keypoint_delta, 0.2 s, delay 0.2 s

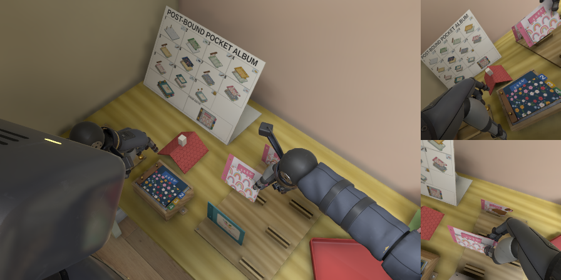R 141 769 433, -53 85 -1, 66 42 63, 0, tips 15 38 124, 24 52 125, 7 53 125, -10 42 56, -22 41 51. L -174 803 521, 3 100 -2, -64 0 -77, 67, tips 15 9 124, 15 -102 125, 7 -44 72, -10 -41 62, -21 -40 57. Base. Camera 896, 2 80 60, 100 -2 0

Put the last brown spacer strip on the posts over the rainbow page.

R462494524471466463468475457t502514495i498493498m499494497r500500500l500500500 L442509548510499487511499497t500500500i500500500m500500502r500500503l500500501 B500500500
